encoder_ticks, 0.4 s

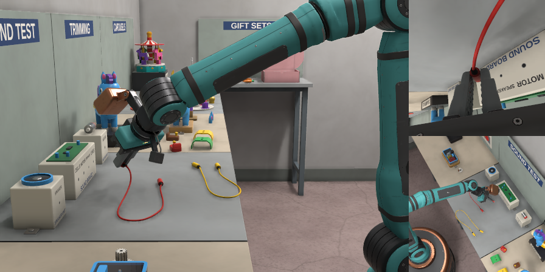R joints -2 0 116 -50 42 80, 730 -95 65, 48 -50 -72, 72 69 0, 12. Camera 595 1061 389, -6 -97 -22, -100 6 0
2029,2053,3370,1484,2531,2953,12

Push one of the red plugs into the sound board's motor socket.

2072,2035,3390,1618,2351,2638,0
